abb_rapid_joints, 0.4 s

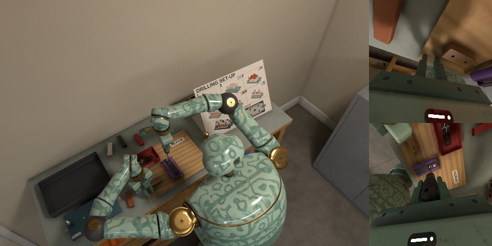R joints 144 -8 -95 71 -87 113 140, 437 111 196, -1 1 -100, 99 -16 -1, 33. L joints 124 66 -105 125 -99 116 33, 358 267 24, -40 -10 -91, 24 -97 0, 18. Torso joints 188. Base. Camera -222 366 1269, 53 -29 -79, -55 -83 -6
T_ROB_R: MoveAbsJ [143.7,-8.3,-95.1,70.7,-87.4,112.8,140.3], vmax, fine, tool0;
T_ROB_R: g_MoveTo 33.0;
T_ROB_L: MoveAbsJ [123.7,66.2,-104.9,125.2,-99.2,116.4,33.3], vmax, fine, tool0;
T_ROB_L: g_MoveTo 17.6;
Set_torso [188.5];
Set_base [0.0,0.0,0.0];

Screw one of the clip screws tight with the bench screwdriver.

T_ROB_R: MoveAbsJ [143.6,-8.4,-95.3,70.2,-87.2,113.0,145.9], vmax, fine, tool0;
T_ROB_R: g_MoveTo 0.0;
T_ROB_L: MoveAbsJ [123.3,66.3,-105.1,125.3,-99.4,116.1,33.4], vmax, fine, tool0;
T_ROB_L: g_MoveTo 17.7;
